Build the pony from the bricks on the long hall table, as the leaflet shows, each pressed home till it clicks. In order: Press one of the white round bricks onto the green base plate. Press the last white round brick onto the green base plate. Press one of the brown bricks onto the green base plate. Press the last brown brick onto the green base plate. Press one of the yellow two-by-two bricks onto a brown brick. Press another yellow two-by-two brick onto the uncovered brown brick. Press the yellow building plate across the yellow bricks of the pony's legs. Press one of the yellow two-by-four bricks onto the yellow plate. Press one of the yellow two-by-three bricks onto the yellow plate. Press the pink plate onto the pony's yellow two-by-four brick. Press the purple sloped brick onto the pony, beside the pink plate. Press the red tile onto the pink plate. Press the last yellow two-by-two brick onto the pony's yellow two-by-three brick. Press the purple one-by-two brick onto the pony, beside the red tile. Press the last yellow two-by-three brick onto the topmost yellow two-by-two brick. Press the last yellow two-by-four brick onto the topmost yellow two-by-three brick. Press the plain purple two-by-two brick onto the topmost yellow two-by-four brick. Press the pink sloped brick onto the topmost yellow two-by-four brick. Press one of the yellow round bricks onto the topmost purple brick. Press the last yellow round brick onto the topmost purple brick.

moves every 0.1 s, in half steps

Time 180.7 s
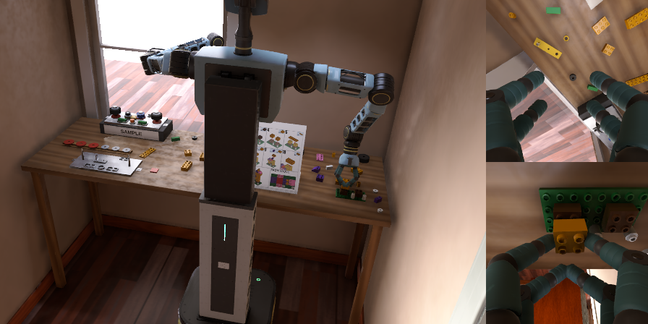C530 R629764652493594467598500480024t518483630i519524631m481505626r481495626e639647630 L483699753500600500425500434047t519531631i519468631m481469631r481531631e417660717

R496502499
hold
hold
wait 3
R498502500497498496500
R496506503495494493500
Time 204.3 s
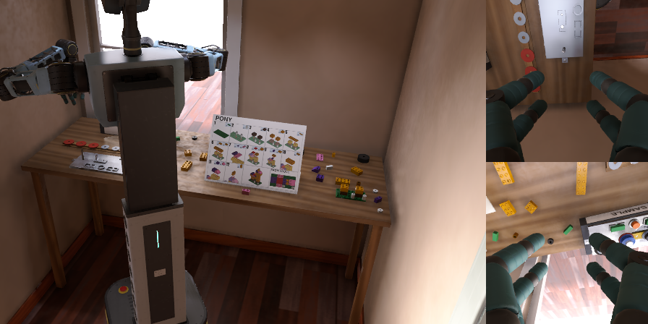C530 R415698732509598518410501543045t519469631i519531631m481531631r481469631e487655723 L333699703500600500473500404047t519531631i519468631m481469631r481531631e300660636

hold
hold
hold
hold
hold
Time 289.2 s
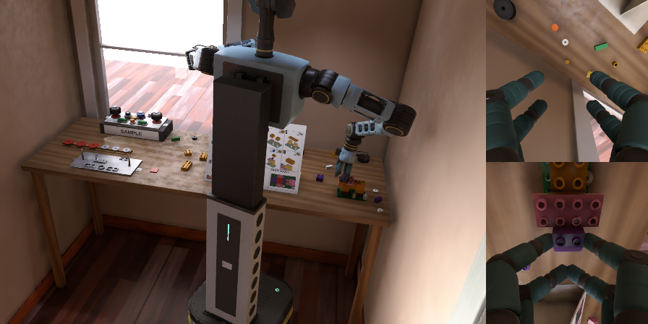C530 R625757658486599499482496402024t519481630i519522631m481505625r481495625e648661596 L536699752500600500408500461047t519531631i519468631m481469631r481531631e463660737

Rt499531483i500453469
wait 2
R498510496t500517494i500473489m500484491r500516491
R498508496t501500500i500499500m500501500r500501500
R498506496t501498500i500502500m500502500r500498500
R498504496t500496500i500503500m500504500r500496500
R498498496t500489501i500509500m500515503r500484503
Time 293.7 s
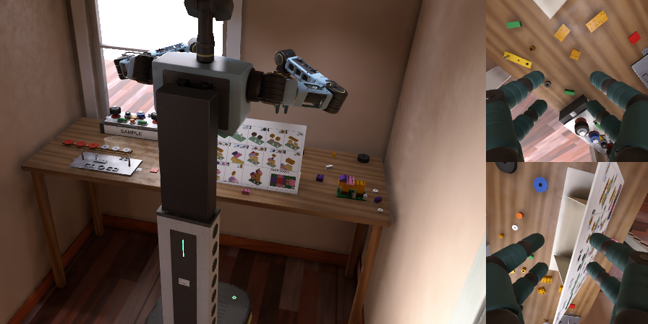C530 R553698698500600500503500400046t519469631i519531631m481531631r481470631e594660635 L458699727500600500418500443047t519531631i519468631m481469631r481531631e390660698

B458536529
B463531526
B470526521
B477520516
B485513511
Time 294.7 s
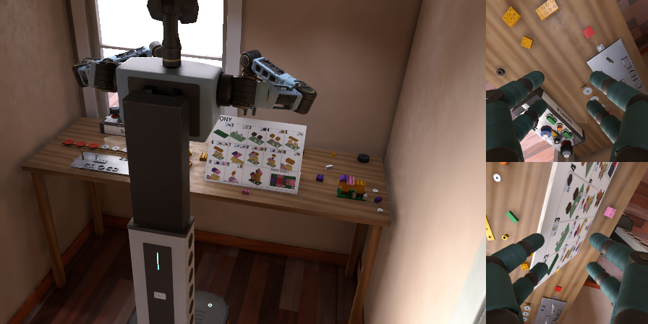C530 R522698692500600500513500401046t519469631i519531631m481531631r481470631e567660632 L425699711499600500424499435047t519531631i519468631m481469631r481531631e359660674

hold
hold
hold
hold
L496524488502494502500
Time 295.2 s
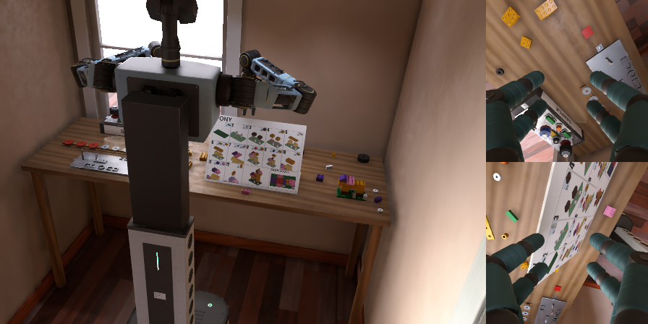C530 R521698691500600500513500401046t519469631i519531631m481531631r481470631e567660632 L424699710500600500424500435047t519531631i519468631m481469631r481531631e359660674

L488550475502488502500
L479578454505480503500
L471592439507474505500
L468602430507468507500
L468608430507464509500
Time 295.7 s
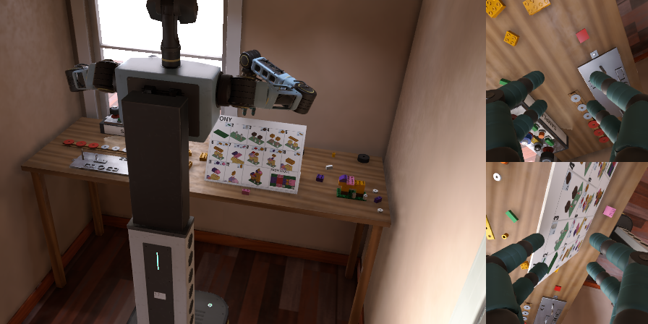C530 R521698691500600500513500401046t519469631i519531631m481531631r481470631e568660632 L421712703497600503432500426047t519531631i519468631m481469631r481531631e353664668

L473616439507462509500
L479622451508460511500
L484626462506460511500
L490628471506462511500
L493628477505464509500e529550492
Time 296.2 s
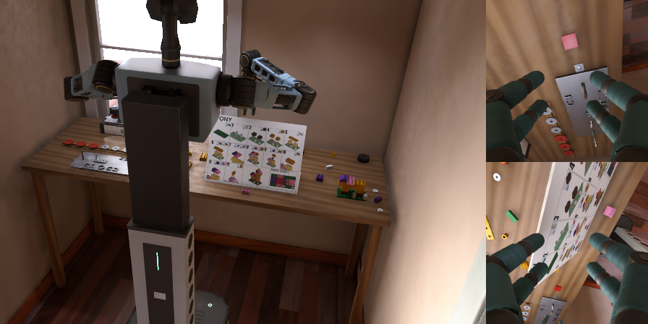C530 R521698691500600500513500401046t519469631i519531631m481531631r481470631e567660632 L415739693487599505458499409047t519531631i519468631m481469631r481531631e352673662

L493626483505468509500e534548495
L496612488505472507500
L497594492503480506500
L499560494503488504500
L499530496
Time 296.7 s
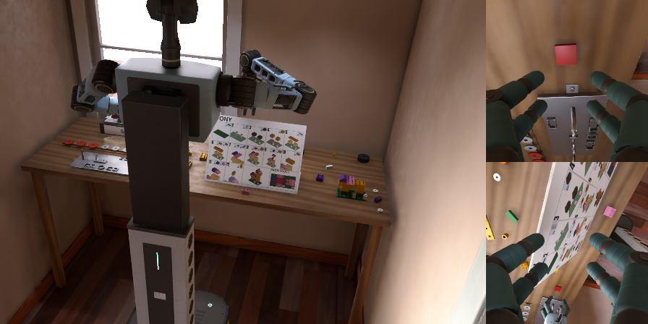C530 R521698691500600500513500401046t519469631i519531631m481531631r481470631e567660632 L414761691481598504475500403047t519531631i519468631m481469631r481531631e358681661

hold
L500502498
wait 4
L502498500
hold
hold
hold
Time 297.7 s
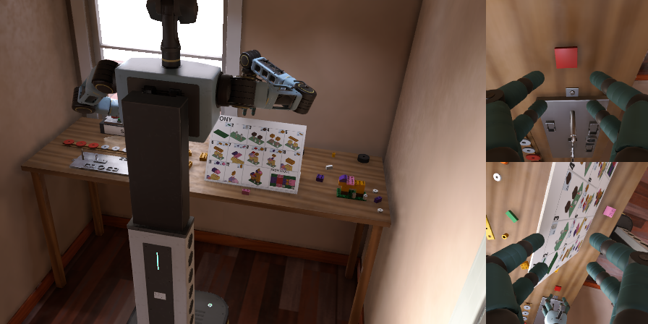C530 R521698691500600500513500401046t519469631i519531631m481531631r481470631e567660632 L415762691481598505476500403047t519531631i519468631m481469631r481531631e359682661

L496518499500494500500t500499500i500501500m500502500r500499500
L494538499500488500500t500495499i500508499m500508499r500492499
L492550499t500499500i500501500m500501500r500499500
L492552499t500493499i500510498m500510498r500490498
L496544499t500501500i500499500m500498500r500502500
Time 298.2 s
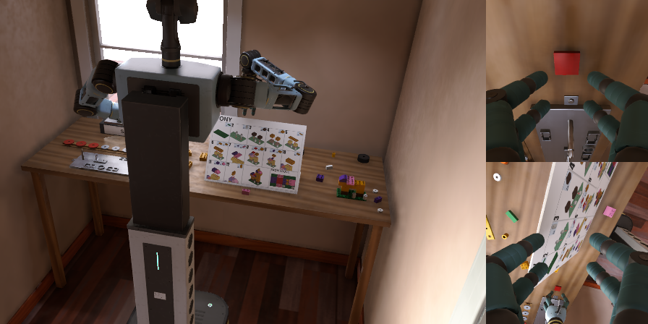C530 R521698691500600500513500401046t519469631i519531631m481531631r481470631e567660632 L414768691480598504480500402041t519529631i519472631m481473631r481528631e361685660

L496534499t500501500
L498522498i500496501
L498514498
hold
hold
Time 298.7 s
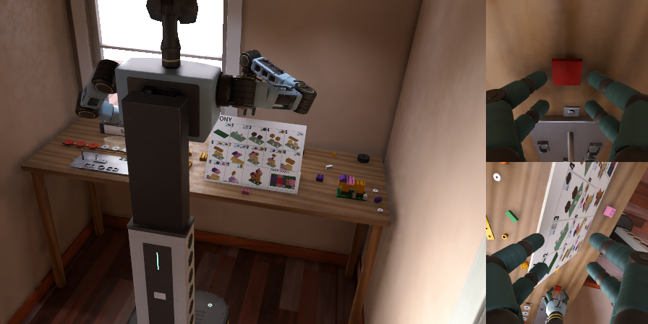C530 R521698691500600500513500401046t519469631i519531631m481531631r481470631e567660632 L413774691480598504481500402041t519529631i519472631m481471631r481529631e362686659

hold
hold
Lt500489500i500512500m500512500r500488500
hold
Lt500488500i500512500m500512500r500488500
Li500506500m500506500r500494500
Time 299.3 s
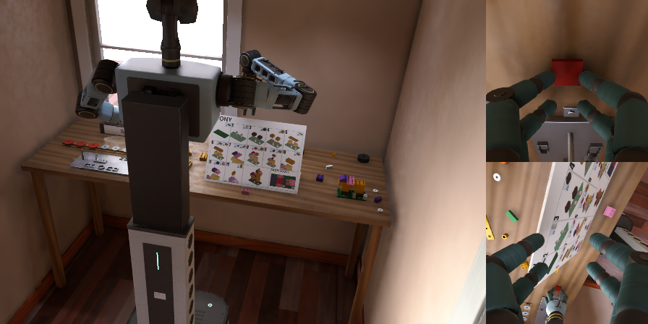C530 R521698691500600500513500401046t519469631i519531631m481531631r481470631e567660632 L413774691480598504481500402022t519519631i519481632m481482631r481519631e362686659

Lt500496498i500508497m500507497r500494497
Lt500495498i500511496m500508497r500492497
Lt500494498i500512496m500509497r500492497
Lt500494499i500509497m500507498r500493498
Lt500493498i500511496m500506498r500494498
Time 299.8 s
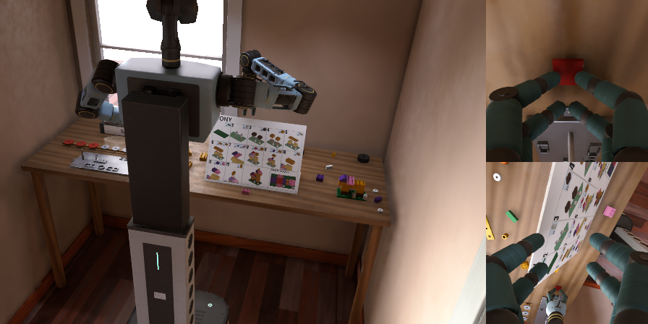C530 R521698691500600500513500401046t519469631i519531631m481531631r481470631e567660632 L413774691480598504481500402014t519516630i519486630m481491628r481510628e362686659

Lt500492497m500505498r500495498
Lt500491497i500513495m500505498r500495498
Li500515495m500505498r500494498
Lt500490496i500516494m500506497r500493497
Lt500489496i500517493m500507497r500493497
R499502494 L498500498t500488495i500518492m500509496r500492496
R503518479 L498490498t500487495i500519491m500510495r500491495
R508538460 L498476498t500486494i500521490m500511494r500490494
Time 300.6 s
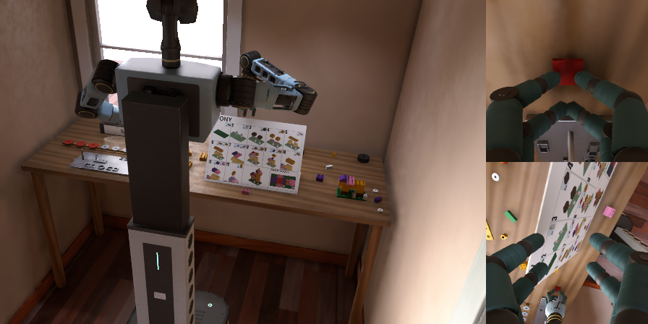C530 R522699690500600500513500401046t519469631i519531631m481531631r481470631e568660632 L413774691480598504481500402014t519515630i519486631m481494627r481506627e362686659

R515560437 L500456498500504500500i500522490m500512494r500488494
R519574421 L502438498500510500500t500485494i500523489m500513493r500488494
R519584410 L504412499500522500500i500522489m500512494
R521588406 L506392501500534500500t500483493i500525487m500515492r500485492e472454516
R519588406 L508376503500546500500t500483492i500527486m500516491r500484491
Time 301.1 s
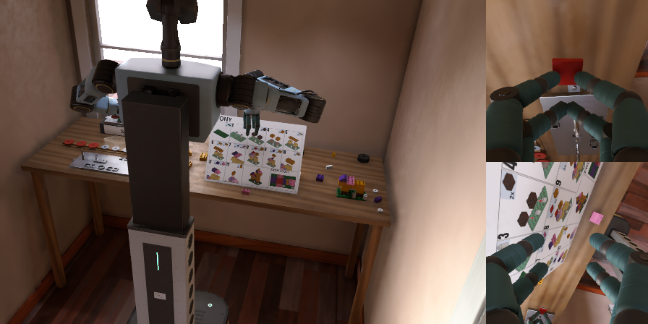C530 R525714675500600500513500401046t519469631i519531631m481531631r481470631e574662617 L414760691481598506471500404014t519515630i519485631m481495627r481506627e357681660

R519586410 L511368505500554502500t500482492i500528485m500517490
R517576421 L515364508500560502500t500481491i500529484m500518489r500482490
R513562434 L520364511500564502500t500480491i500530483m500518488r500481489
R508540456 L529366516498566500500t500480490i500531482m500519487r500480488
L537370521498566500500t500479489i500532481m500520486r500480487
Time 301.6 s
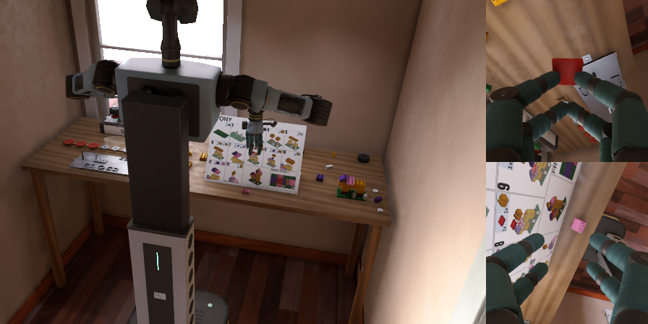C530 R528728661500600500513500401046t519469631i519531631m481531631r481470631e578660604 L417733693485598514435501424014t519515630i519486631m481495627r481505627e353670664

L551378529498566502500t500478489i500533480m500521486r500479486
L562384536500564502500i500534479m500522485r500478485
L568388539500560502500t500477488i500535478m500523484r500477484e550466555
L568392537500554500500
L557400530500544500500t500475487i500537476m500525483r500475483
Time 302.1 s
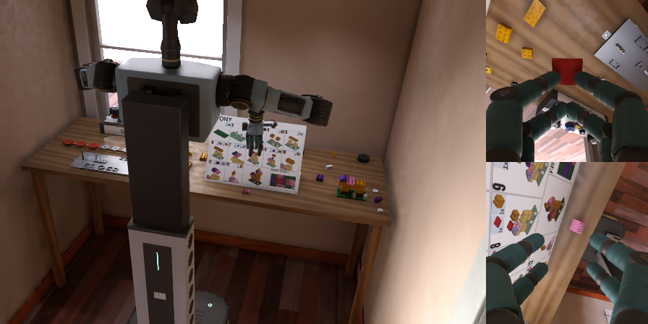C530 R529730660500600500513500401046t519469631i519531631m481531631r481470631e578660603 L431707701492598518407500462014t519515630i519485631m481495627r481505627e360664673

R499498496 L542414522500534500500t500477488i500534478m500522485r500477485
L524442513500522500500t500479490i500532481m500520487r500480487
Lt500485494i500524488m500512493r500488493
Lt500486494i500522489m500511494r500489494
hold
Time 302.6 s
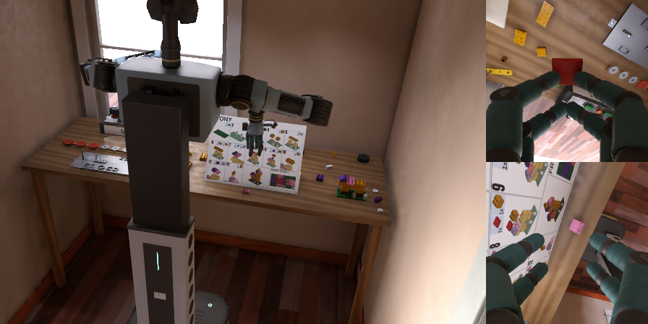C530 R529729659500600500513500401046t519469631i519531631m481531631r481470631e578660603 L435698704495598519403500474014t519515630i519485631m481495627r481506627e365660678

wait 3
L497500496
hold
hold
L498500498
hold
hold
B501499498
B503495491
B505488480
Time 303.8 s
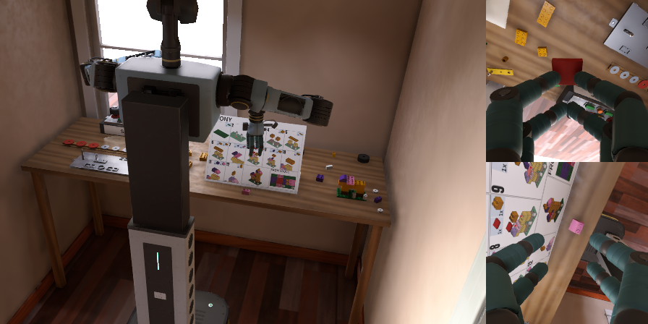C530 R529729659500600500513500401046t519469631i519531631m481531631r481470631e579660602 L436698704495598519403500475014t519515630i519485631m481495627r481506627e367660679

B508482470
B511477460
B513472451
B514466443
B516462437
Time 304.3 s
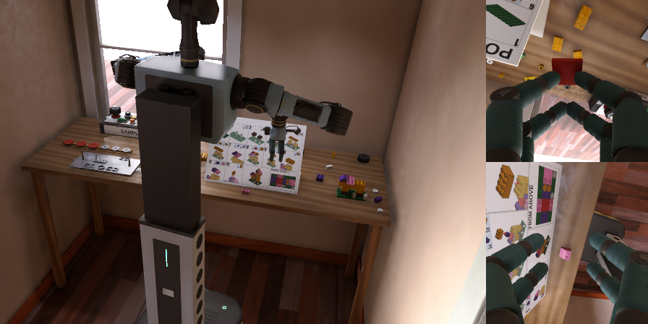C530 R555729648501600500496500400046t519469631i519531631m481531631r481470631e594660584 L470698708498598520400500491014t519515630i519485631m481495627r481506627e397660694

B517459431
B518457426
B519455423
B519453421
B519453421
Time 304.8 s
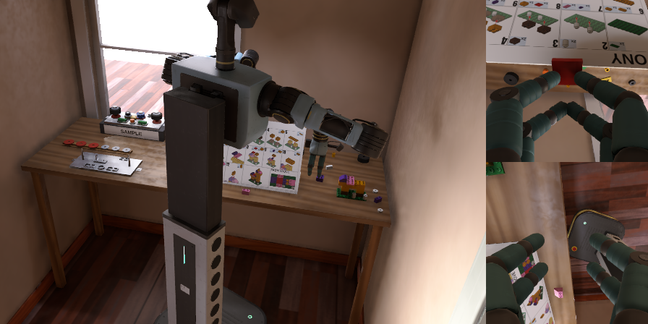C530 R593729620500600500468500405046t519469631i519531631m481531631r481470631e612660547 L528698701504598519402500519014t519515630i519485631m481495627r481506627e454660708

B519454421
B519455424
B518457427
R497498500500500500500 B516460432
B515464439
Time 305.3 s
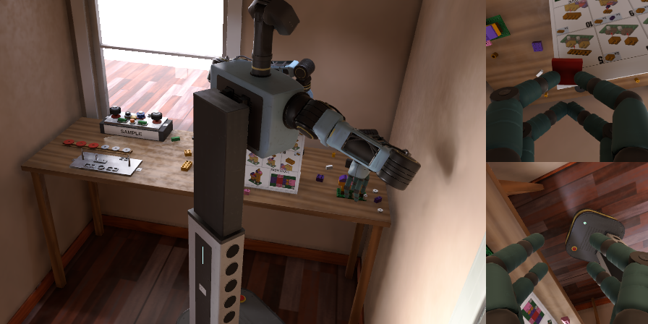C530 R621730581500600500443500418046t519469631i519531631m481531631r481470631e619659506 L582698677509598518411499546014t519515630i519485631m481495627r481506627e512660706

B514468447
B512473454
B509479463
B507485473
B505491483
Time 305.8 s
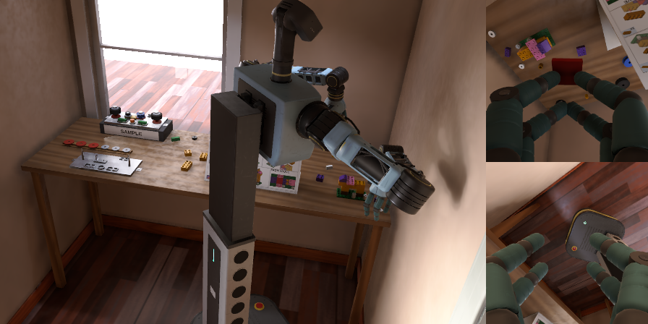C530 R632730556500600500430500428046t519469631i519531631m481531631r481470631e618660483 L609698657511598516420499560014t519515630i519485631m481495627r481506627e544660697

hold
hold
hold
hold
hold
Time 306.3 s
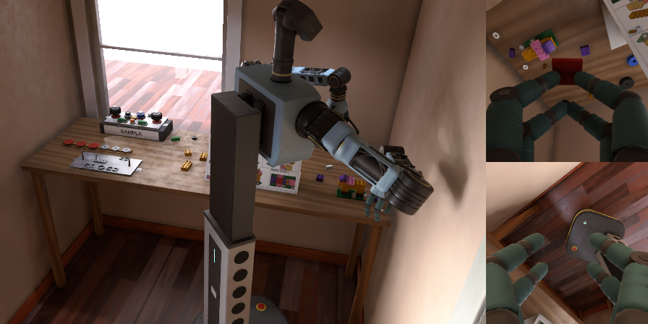C530 R632729555500600500429500429046t519469631i519531631m481531631r481470631e618660482 L610698657512598516421500561014t519515630i519485631m481495627r481506627e547660696

hold
L505510498500504500500
L514520499500510500500
L528534500500520500500
L543544497500530500500
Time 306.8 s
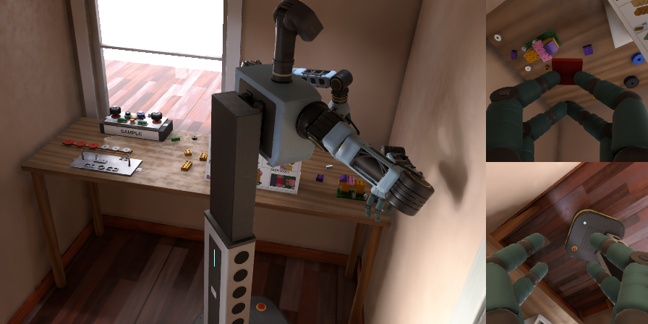C530 R633729555500600500429500429046t519469631i519531631m481531631r481470631e618660482 L612700656512598516423500563014t519515630i519485631m481495627r481506627e548661695

L569554495500544500500t500484493i500525487m500514492r500486492
L590562491500560500500t500481491i500529483m500518489r500482489
L599576491501572498500t500478489i500533480m500522486r500478486
L595592494499582497500t500475487i500537476m500525482r500475483
L578610496499586497500t500473484i500540471m500528478r500472478
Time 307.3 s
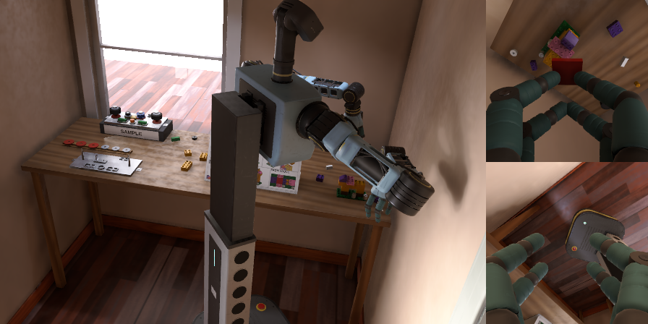C530 R633729555500600500429500429046t519469631i519531631m481531631r481470631e618660482 L628713655516598510451499587014t519515630i519485631m481495627r481505627e556664690

L558624498499586497500t500470482i500543467m500531474r500469475
L539632499499582497500
L525634500500574496500
L513622501500558496500
L506602501500542496500
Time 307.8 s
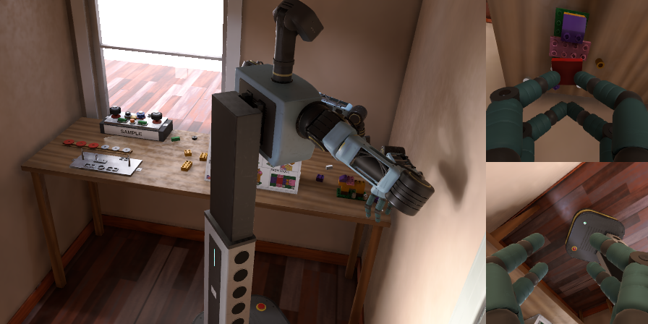C530 R633729555500600500429500429046t519469631i519531631m481531631r481470631e618660482 L640741654519598498509500600013t519515630i519485631m481496627r481505627e559672683

L500568500
L497536501501512498500
hold
Lt500475486i500538474m500526481r500474482
Lt500480491i500531482m500519489r500481489
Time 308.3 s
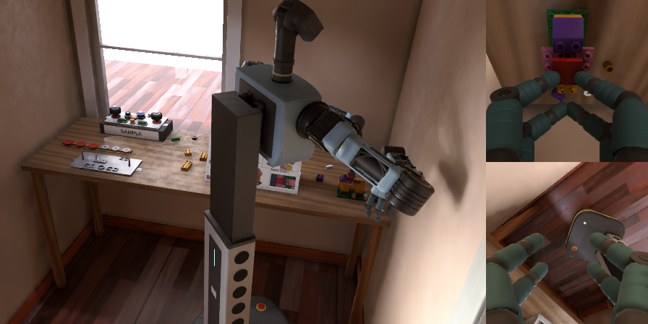C530 R633729555500600500429500429046t519469631i519531631m481531631r481470631e618660482 L640750654519598497520499598014t519515630i519485631m481495627r481505627e560675681

Lt500486494i500523488m500511494r500489494
L497500501498500499500i500523489
L497504501497500498500r500489494
L496508503495500497500
L496510503
L497510501
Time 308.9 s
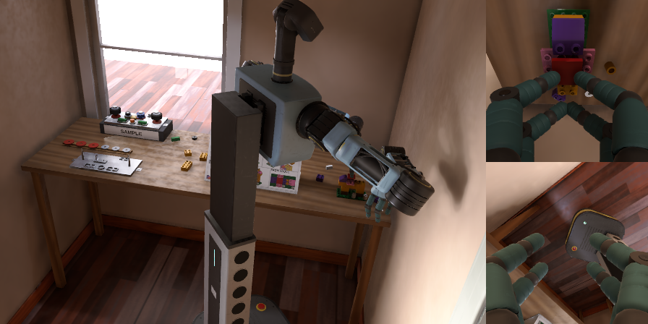C530 R633729555500600500429500429046t519469631i519531631m481531631r481470631e618660482 L640751654521598494520501598014t519515630i519485631m481495627r481506627e559676681

L497512501
L498512499
L497508501
L496504500
L495504502
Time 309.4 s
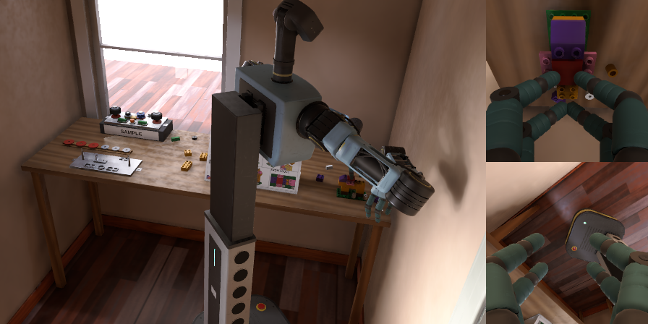C530 R633729555500600500429500429046t519469631i519531631m481531631r481470631e618660482 L640753654521598494520502598014t519515630i519485631m481495627r481506627e559677680

L496508500e505496498
L497510501
L497512501
L497514501m500512493
L497518501t500482492i500528485m500517490r500483491
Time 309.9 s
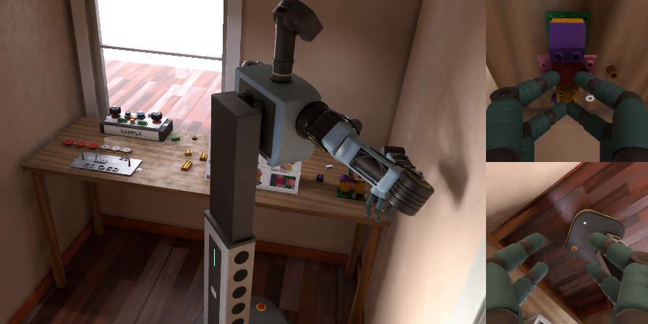C530 R632729555500600500429500429046t519469631i519531631m481531631r481470631e618660482 L640755654521598494520501598014t519515630i519485631m481495627r481506627e559676680

L497518501t500478489i500533480m500522486r500478486
L497514501t500475487i500537476m500525482r500475482
Lt500473485i500540472m500529478r500472479
Lt500470482i500543467m500531474r500469475
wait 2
L497510501t500471483i500542468m500530476r500470476
L497506501t500481491i500530482m500518488r500482488
L497502501t500501499i500504497m500493501r500507501
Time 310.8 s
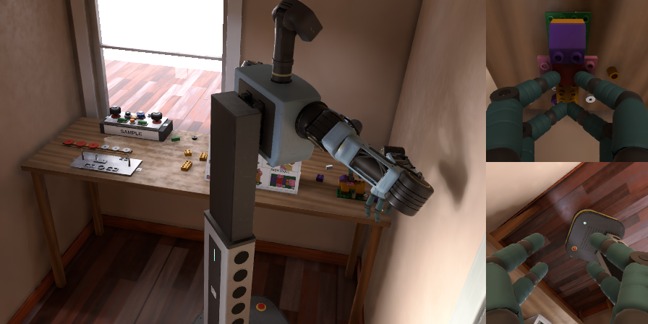C530 R632729555500600500429500429046t519469631i519531631m481531631r481470631e618660482 L640755654520598494520502598014t519515630i519485631m481495627r481505627e560676679

L497498501t500515501i500485500m500475504r500524504
L499484502t500517501i500482500m500475504r500525504
L497468501t500518501i500482501m500480503
L495448497500496500500t500507501i500491501
L491432492500488500500t500501500i500497500
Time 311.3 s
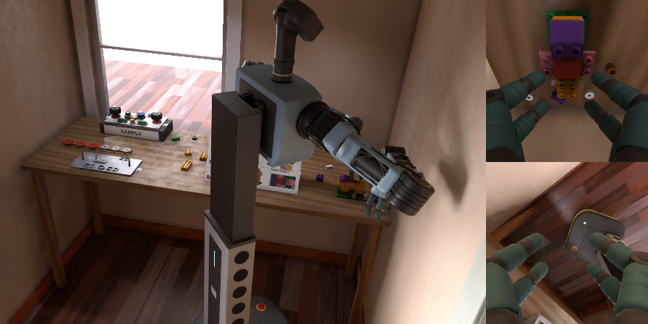C530 R633729555500600500429500429046t519469631i519531631m481531631r481470631e618660481 L640751654521598494519501598048t519533631i519469631m481471631r481529631e559675681

L481416480499476502500t500498500
L470406464499464502500i500501500
L452412443501454503500
L437426423501448503500
L426446410501442503500
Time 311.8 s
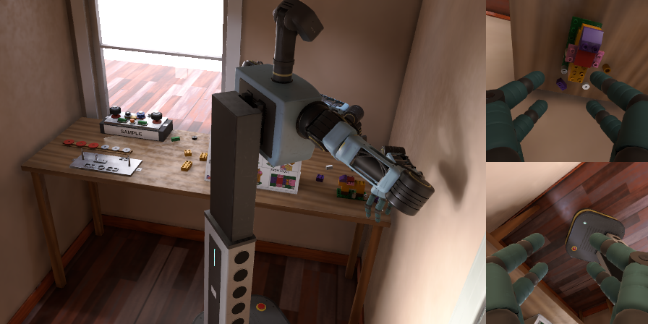C530 R633729555500600500429500429046t519469631i519531631m481531631r481470631e618660482 L633734646520598500495501600046t519532631i519469631m481469631r481531631e557671685

L420462402500442504500
L419472399498444503500
L420476402498448503500e518520471
L429476414498456503500
L443476431499466502500
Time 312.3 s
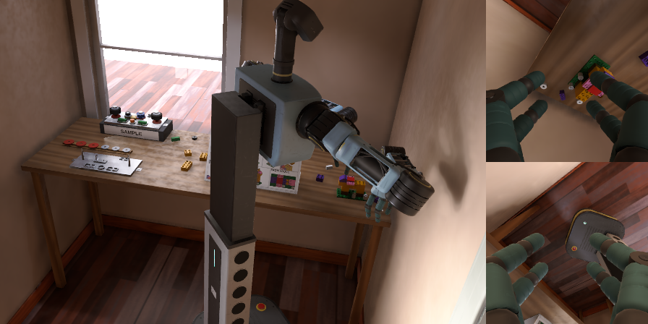C530 R633729555500600500429500429046t519469631i519531631m481531631r481470631e618660482 L618727627518598507458501591046t519531631i519469631m481469631r481531631e559675681

L461482455
L479490477499490502500
hold
hold
hold
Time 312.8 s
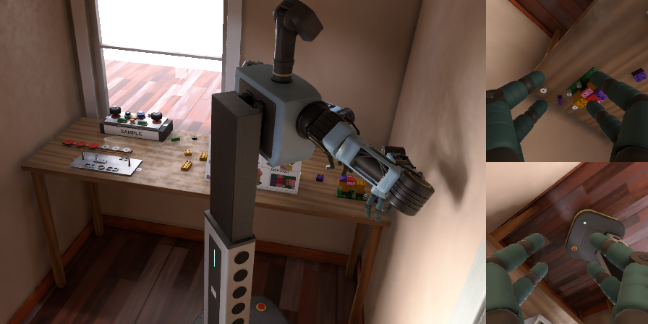C530 R633729555500600500429500429046t519469631i519531631m481531631r481470631e618660482 L613725621516598508450501586046t519531631i519469631m481469631r481531631e560676679

hold
B499502503
B495508512
B489516525
B483523539
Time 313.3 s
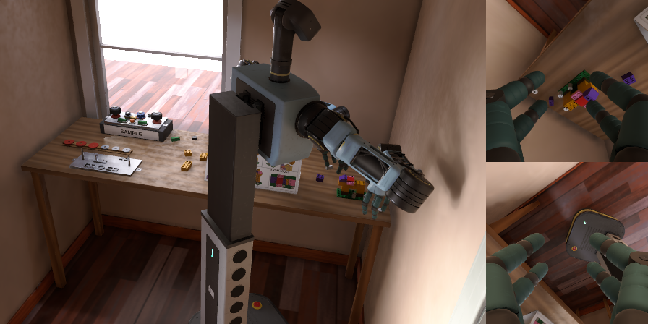C530 R630730562500600500433500426046t519469631i519531631m481531631r481470631e618660487 L607725627515598509445501584046t519531631i519469631m481469631r481531631e553676682

B477530551
B473536560
B470540566
B467543572
B465544575
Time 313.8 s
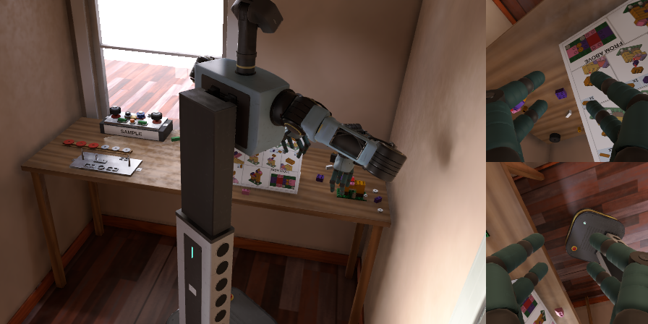C530 R607729594500600500451500413046t519469631i519531631m481531631r481470631e613660519 L571725653513598512429501570046t519531631i519469631m481469631r481531631e505676694

B466544574
B467542571
B470540567
B473535560
B478530550
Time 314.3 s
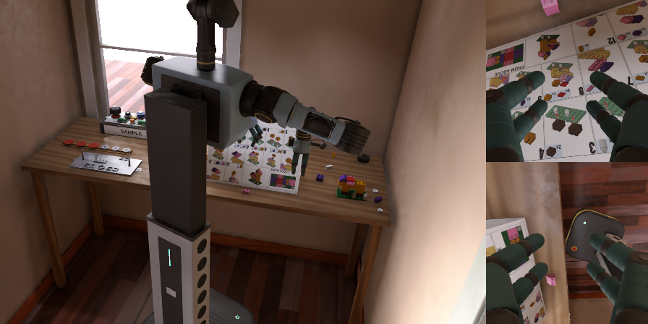C530 R570729626500600500477500403046t519469631i519531631m481531631r481470631e598660553 L519725672510598515412502547046t519531631i519469631m481469631r481531631e449676694

B483523538
B489516526
B495507513
hold
hold
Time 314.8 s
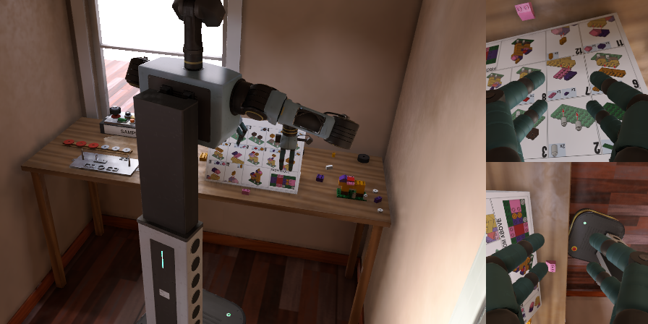C530 R561729632500600500484500401046t519469631i519531631m481531631r481470631e592660564 L507725675509598515409502541046t519531631i519469631m481469631r481531631e431676691

hold
hold
hold
hold
hold
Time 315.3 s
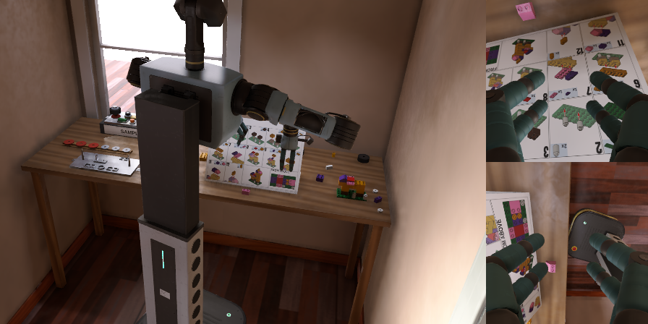C530 R561729632500600500483500401046t519469631i519531631m481531631r481470631e592660564 L507725675509598516409501541046t519531631i519469631m481469631r481531631e431676691

hold
L476504516500496500500
L447506534500492500500
L413496545500486500500
L388480548500484500500
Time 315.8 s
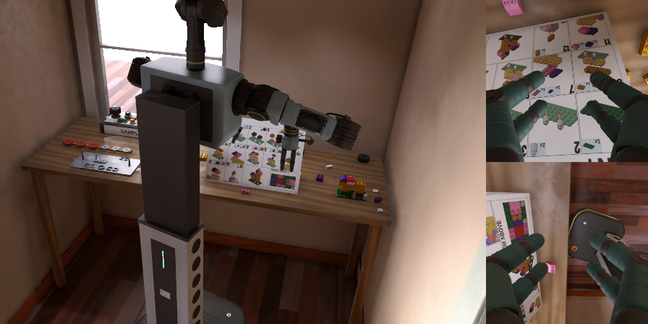C530 R562729632500600500483500401046t519469631i519531631m481531631r481470631e592660563 L499725680508598516407502537046t519531631i519469631m481469631r481531631e423675692

L376462543498480501500
L373452540499478503500
L374446542499474503500
L377448549499474503500
L383460566499472503500
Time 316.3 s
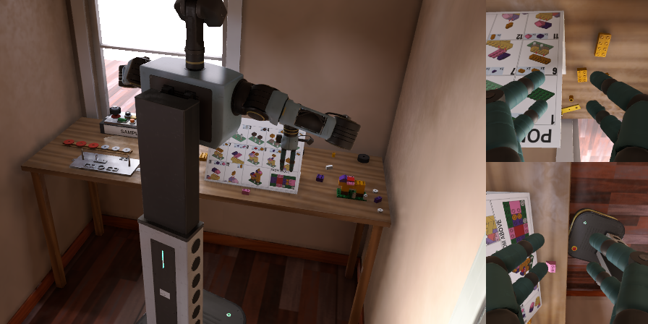C530 R561729632500600500483500401046t519469631i519531631m481531631r481470631e592660563 L474716689505599516402502522046t519531631i519469631m481469631r481531631e398667691

L393476582499472503500
L407500599499472503500
L423524609499472503500
L443550613501470502500
L455568612500470500500
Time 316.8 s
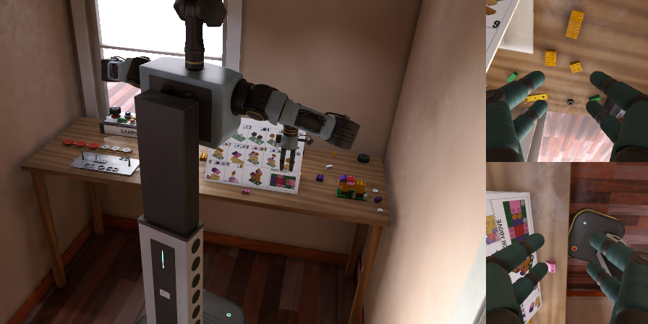C530 R561729632500600500483500401046t519469631i519531631m481531631r481470631e592660564 L458719710501599515400501501046t519531631i519469631m481469631r481531631e383659685

L467586604500472500500
L474598596501474502500e527526510
L480610585503474501500
L483620572503476501500
L487626557502476499500
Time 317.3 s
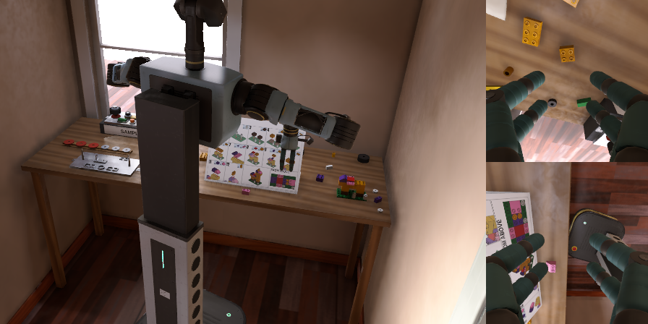C530 R561729632500600500483500401046t519469631i519531631m481531631r481470631e592659564 L453741729498599514402500483046t519531631i519469631m481469631r481531631e387665686

L489628543502480499500
L491618528502482499500
L492602517503486501500
L496568506
hold
